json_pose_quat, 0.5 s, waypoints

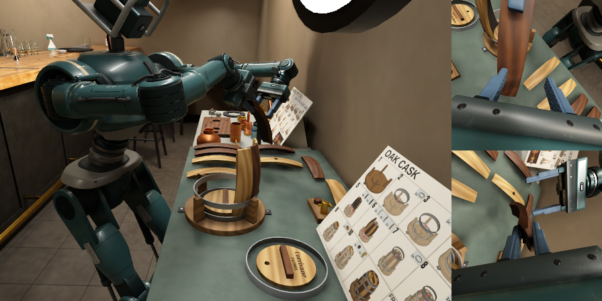R 401 188 298, 25 73 -63, 22 60 77, 20. L 403 291 251, -26 -68 -69, -93 37 -1, 66. Base. Camera 705 -790 531, -35 87 -36, 92 38 4
{"right": {"position": [0.401, 0.188, 0.298], "rotation": [0.069, 0.154, 0.891, 0.422], "gripper": 0.020}, "left": {"position": [0.403, 0.291, 0.251], "rotation": [0.321, 0.514, -0.762, 0.226], "gripper": 0.066}, "base": [0.000, 0.000, 0.000]}

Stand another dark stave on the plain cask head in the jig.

{"right": {"position": [0.450, 0.107, 0.308], "rotation": [0.051, 0.284, 0.941, 0.177], "gripper": 0.000}, "left": {"position": [0.323, 0.243, 0.155], "rotation": [0.278, 0.350, -0.886, 0.126]}}
